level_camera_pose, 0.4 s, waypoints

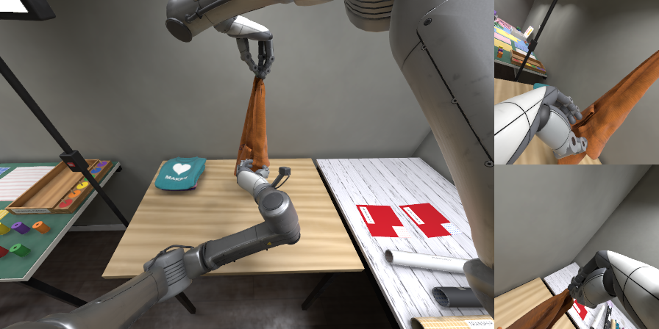R 33 133 572, 21 97 9, 89 -23 39, 0, tips 19 51 132, 25 59 136, 7 54 134, -11 52 131. L 35 404 470, 31 33 89, 94 1 -33, 34, tips 15 -26 134, 25 -76 135, 7 -76 135, -12 -77 131. Base. Camera 676, 0 65 76, 100 0 0
R508533393521597509589477539000t500500500i500500500m500500500r500500500 L509601367531533589594501467034t500500500i500500500m500500500r500500500 B500500500

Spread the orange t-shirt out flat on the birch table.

Rt501516492i497485494m500496498 L513602371521531593597500478033i500501500m500500501r500501500
